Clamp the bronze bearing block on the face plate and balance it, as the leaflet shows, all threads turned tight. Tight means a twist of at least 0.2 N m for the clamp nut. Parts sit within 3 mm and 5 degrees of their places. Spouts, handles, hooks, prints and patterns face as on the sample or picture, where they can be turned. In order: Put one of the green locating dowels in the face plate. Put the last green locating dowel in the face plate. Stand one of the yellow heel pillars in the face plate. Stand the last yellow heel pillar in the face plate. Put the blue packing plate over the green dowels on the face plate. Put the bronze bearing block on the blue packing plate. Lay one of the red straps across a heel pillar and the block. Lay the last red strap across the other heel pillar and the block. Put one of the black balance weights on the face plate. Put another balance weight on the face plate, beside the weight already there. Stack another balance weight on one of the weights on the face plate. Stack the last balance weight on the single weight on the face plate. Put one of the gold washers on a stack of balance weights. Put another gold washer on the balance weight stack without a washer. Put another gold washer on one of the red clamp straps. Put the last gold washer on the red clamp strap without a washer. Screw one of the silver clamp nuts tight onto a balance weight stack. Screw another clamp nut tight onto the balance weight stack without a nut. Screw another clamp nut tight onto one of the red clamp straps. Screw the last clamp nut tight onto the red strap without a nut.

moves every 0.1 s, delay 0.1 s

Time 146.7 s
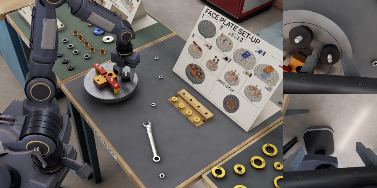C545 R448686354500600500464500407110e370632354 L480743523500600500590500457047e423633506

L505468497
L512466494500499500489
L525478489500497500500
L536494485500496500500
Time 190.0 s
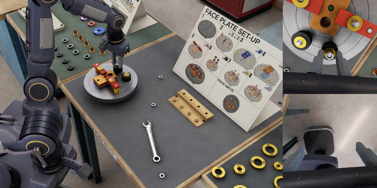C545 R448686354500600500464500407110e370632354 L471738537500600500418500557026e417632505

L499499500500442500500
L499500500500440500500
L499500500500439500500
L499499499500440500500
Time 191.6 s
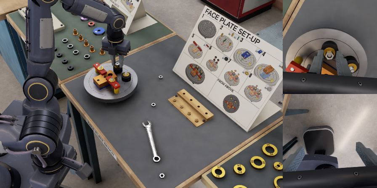C545 R448686354500600500464500407110e370632354 L471738537500600500596500472026e417632505

L499499500500440500500
L499500500500439499500
L499500500500440499500
L499499500500440500500
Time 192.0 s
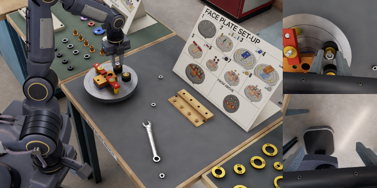C545 R448686354500600500464500407110e370632354 L471738537500600500583500557026e417632505

L499499500500447500500
L499499500500460500500
L499499500500475500474
hold
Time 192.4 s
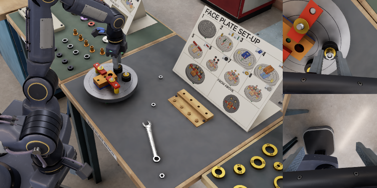C545 R448686354500600500464500407110e370632354 L471738537500600500525500597026e418632505

hold
hold
hold
hold
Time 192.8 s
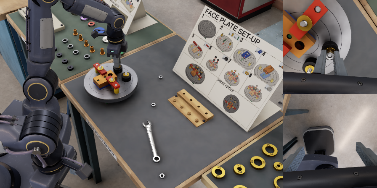C545 R448686354500600500464500407110e370632354 L471738537500600500523500597015e418632505

L499499500500506499500
L499499500500516499500
L499499500500531500500
L499500500500547500500
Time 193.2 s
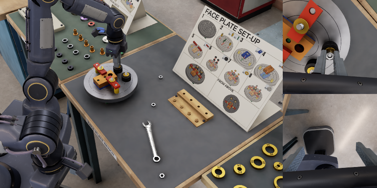C545 R448686354500600500464500407110e370632354 L471738537500600500546500589015e418632505

L499500500500556500500
L499500500500560500500
L499500500500561500500
L499500500500561500500
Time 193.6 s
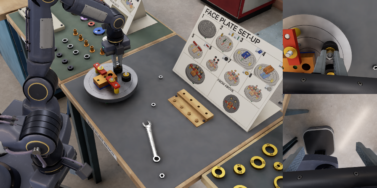C545 R448686354500600500464500407110e370632354 L471738537500600500597500525015e417632505

L499500500500561500500
L499500500500560500500
L499500500500561500500
L499500500500560500500
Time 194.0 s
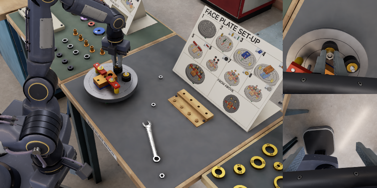C545 R448686354500600500464500407110e370632354 L471738537500600500581500441015e417632505

L499500500500560500500
L499500500500560500500
L499500500500561500500
L499500500500560500500
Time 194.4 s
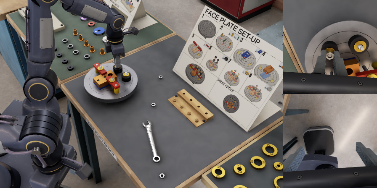C545 R448686354500600500464500407110e370632354 L471738537500600500507500400015e417632505

L499500500500561500500
L499500500500561500500
L499500500500560500500
L499500500500560500500
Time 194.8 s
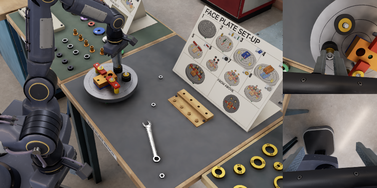C545 R448686354500600500464500407110e370632354 L471738537500600500435500424015e417632505

L499500500500560500500
L499500500500560500500
L499500500500561500500
L499500500500561500500
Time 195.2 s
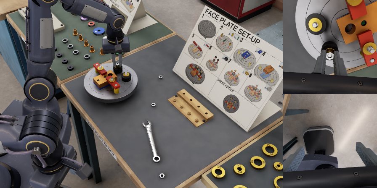C545 R448686354500600500464500407110e370632354 L471739537500600500400500501015e417632505

L499500500500553500500
L499499500500541500500
L499499500500526500500
hold
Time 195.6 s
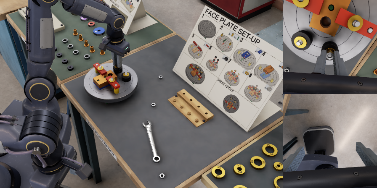C545 R448686354500600500464500407110e370632354 L471739537500600500426500567015e417632505

hold
L499499500500500500500
hold
hold
L499499500500500500511
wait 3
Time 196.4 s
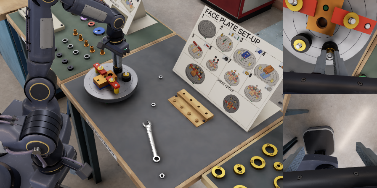C545 R448686354500600500464500407110e370632354 L471739537500600500427500569024e418632505

hold
hold
L499500499500494500500
L499500499500483500500
L499500500500468500500
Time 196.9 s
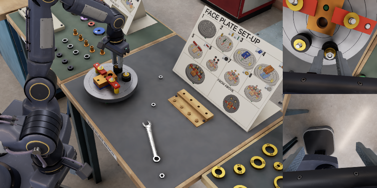C545 R448686354500600500464500407110e370632354 L471739537500600500423500564026e418632505

L499499500501453500500
L499499500501443500500
L498499500500441500500
L498499500500440499500
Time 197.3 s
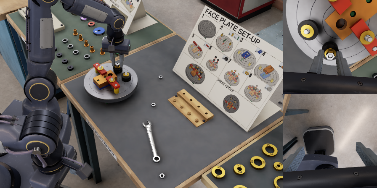C545 R448686354500600500464500407110e370632354 L471739537500600500400500500026e417632505

L499499500500440499500
L499500500500439500500
L499500500500439500500
L499499499500440500500
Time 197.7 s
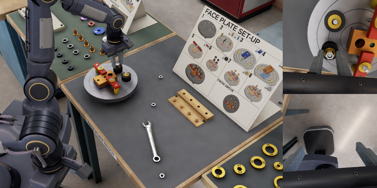C545 R448686354500600500464500407110e370632354 L471739537500600500436500423026e417632505

L499499499500439500500
L499499500500439500500
L499500500500439500500
L499499500500439499500
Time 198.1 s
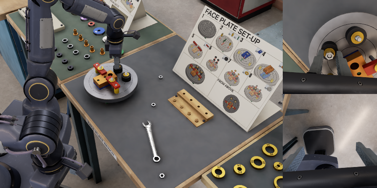C545 R448686354500600500464500407110e370632354 L471739537500600500518500402026e417632505

L499499500500439499500
L499499500500439500500
L499500500499440500500
L499500500500440500500
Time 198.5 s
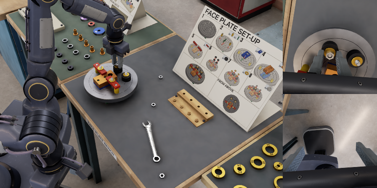C545 R448686354500600500464500407110e370632354 L471738537500600500582500443026e417632505

L499499500500440500500
L499499500500440499500
L499499500500439499500
L499499500500440500500
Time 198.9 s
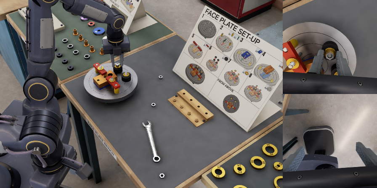C545 R448686354500600500464500407110e370632354 L471739537500600500593500538026e417632505

L499499500500440500500
L499499499500447500500
L499499499500459500500
L499500500500475500474
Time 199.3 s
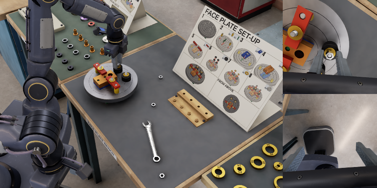C545 R448686354500600500464500407110e370632354 L471738537500600500544500590026e418632505

hold
hold
L499499500500500500500
hold
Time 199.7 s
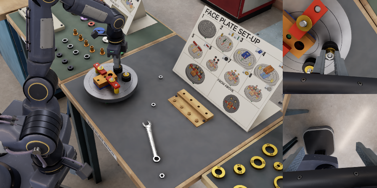C545 R448686354500600500464500407110e370632354 L471739537500600500523500597015e418632505

hold
L499499500500506500500
L499499500500516500500
L499499500500531500500
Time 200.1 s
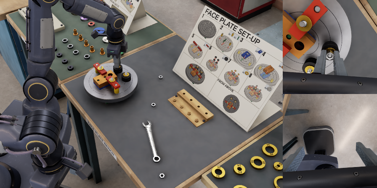C545 R448686354500600500464500407110e370632354 L471739537500600500529500596015e418632505

L499499500500547500500
L499499500500557500500
L499499500500559500500
L499499500500560500500
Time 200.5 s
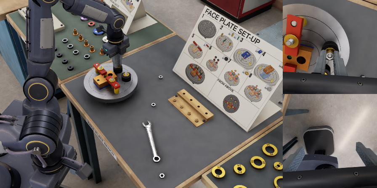C545 R448686354500600500464500407110e370632354 L471739537500600500577500564015e418632505

L499499500500560500500
L499499500500561500500
L499499500500561500500
L499499500500561500500
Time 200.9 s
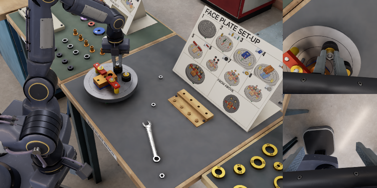C545 R448686354500600500464500407110e370632354 L471739537500600500596500471015e418632505

L499499500500560500500
L499499500500561500500
L499499500500560500500
L499499500500560500500
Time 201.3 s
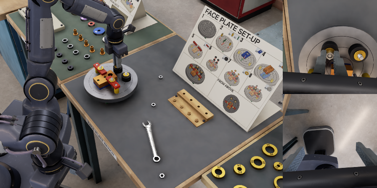C545 R448686354500600500464500407110e370632354 L471739537500600500538500408015e417632505

L499499500500560500500
L499499500500561500500
L499499500500561500500
L499499500500560500500
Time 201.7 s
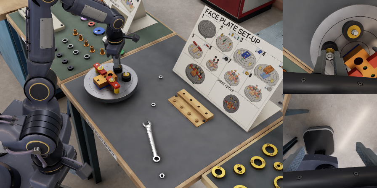C545 R448686354500600500464500407110e370632354 L471739537500600500463500407015e417632505

L499499500500561500500
L499499499500560500500
L499499499500562500500
L499499499500561500500
